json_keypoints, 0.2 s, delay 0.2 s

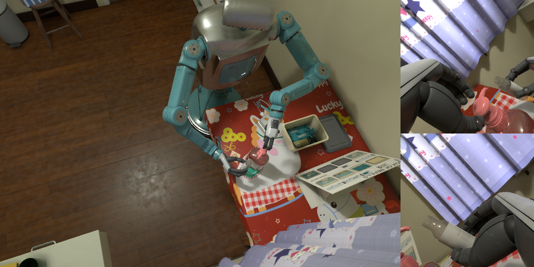R 632 -171 818, 48 88 3, 86 -48 16, 25, tips 14 26 124, 21 65 126, 5 66 125. L 585 -61 928, 29 -18 -94, -80 50 -34, 31, tips 15 -24 124, 21 -70 125, 4 -70 125. Base. Camera 834 -537 2061, -34 17 -93, 39 92 3
{"right": {"points": [574.7, -276.5, 814.1, 612.5, -160.5, 814.2, 651.6, -181.9, 821.4], "thumb": [14.1, 25.7, 124.2], "index": [20.7, 65.3, 125.8], "middle": [4.6, 66.4, 125.4]}, "left": {"points": [549.8, -39.3, 1041.0, 564.5, -48.4, 919.6, 605.1, -73.7, 937.1], "thumb": [15.2, -23.7, 124.0], "index": [21.1, -69.6, 125.2], "middle": [3.8, -69.6, 125.3]}, "base": [0.0, 0.0, 0.000]}

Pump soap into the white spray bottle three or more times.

{"right": {"points": [605.6, -265.2, 815.4, 637.8, -149.0, 805.5, 664.3, -159.4, 815.1], "thumb": [16.9, 44.8, 119.2], "index": [20.6, 51.5, 121.7], "middle": [4.8, 61.3, 123.9]}, "left": {"points": [549.9, -39.2, 1041.0, 564.5, -48.3, 919.5, 605.1, -73.7, 937.0], "thumb": [15.4, -23.6, 123.9], "index": [21.1, -69.9, 125.2], "middle": [3.8, -70.5, 125.4]}, "base": [-0.1, -0.1, 0.000]}
